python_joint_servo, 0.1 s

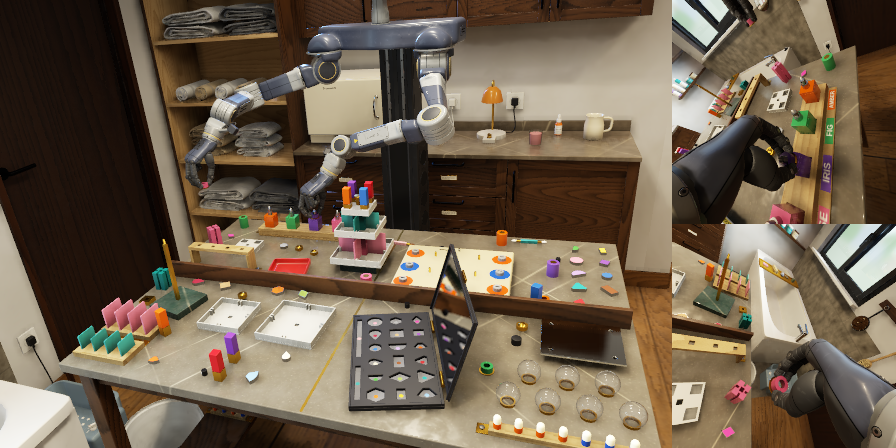R joints 51 76 -84 72 47 -62 47, 646 -356 221, 4 -1 -100, 94 -34 5, 17, tips 14 28 124, 24 59 125, 7 60 125, -10 43 56, -22 42 51. L joints 18 65 -106 87 34 -46 50, 466 -67 85, 2 -1 -100, -74 67 -2, 15, tips 17 -31 124, 24 -59 125, 6 -62 125, -10 -43 56, -22 -41 51. Torso joints 715. Base. Camera 1787 873 752, -77 -50 -40, -51 86 -9
right.servo_j([0.889, 1.329, -1.461, 1.258, 0.823, -1.083, 0.815])
right.gripper.move(0.017)
right.move_thumb(0.014, 0.028, 0.124)
right.move_index(0.024, 0.059, 0.125)
right.move_middle(0.007, 0.060, 0.125)
right.move_ring(-0.010, 0.043, 0.056)
right.move_little(-0.022, 0.042, 0.051)
left.servo_j([0.311, 1.129, -1.846, 1.525, 0.602, -0.798, 0.874])
left.gripper.move(0.015)
left.move_thumb(0.017, -0.031, 0.124)
left.move_index(0.024, -0.059, 0.125)
left.move_middle(0.006, -0.062, 0.125)
left.move_ring(-0.010, -0.043, 0.056)
left.move_little(-0.022, -0.041, 0.051)
torso.move(0.715)
base.move(0.000, 0.000, 0.000)

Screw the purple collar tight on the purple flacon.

right.servo_j([0.888, 1.330, -1.461, 1.256, 0.824, -1.083, 0.814])
right.gripper.move(0.002)
right.move_thumb(0.016, 0.045, 0.119)
right.move_index(0.023, 0.052, 0.123)
right.move_middle(0.005, 0.051, 0.121)
right.move_ring(-0.010, 0.042, 0.056)
left.servo_j([0.322, 1.177, -1.884, 1.510, 0.703, -0.698, 0.762])
left.gripper.move(0.000)
left.move_thumb(0.009, -0.050, 0.117)
left.move_index(0.022, -0.051, 0.123)
left.move_middle(0.006, -0.053, 0.122)
left.move_ring(-0.010, -0.044, 0.056)
left.move_little(-0.021, -0.042, 0.052)
